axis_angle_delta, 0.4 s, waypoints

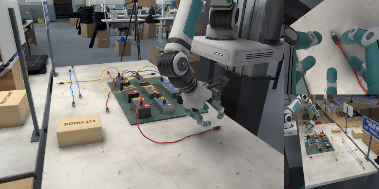R 337 344 75, -64 -4 -77, 77 4 -64, 57, tips 0 -36 147, 34 -11 147, 21 30 146, -21 30 146, -34 -11 146. Base. Camera 791 914 437, -31 -87 -39, -94 34 0

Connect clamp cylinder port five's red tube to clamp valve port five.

position: -1.3 0.0 -1.8; rotation: 0.69 -0.16 0.70 0.8; gripper: 4.7; thumb: 0.0 0.7 0.0; index: -0.7 0.2 0.0; middle: -0.4 -0.5 0.0; ring: 0.3 -0.5 0.0; little: 0.7 0.2 0.0
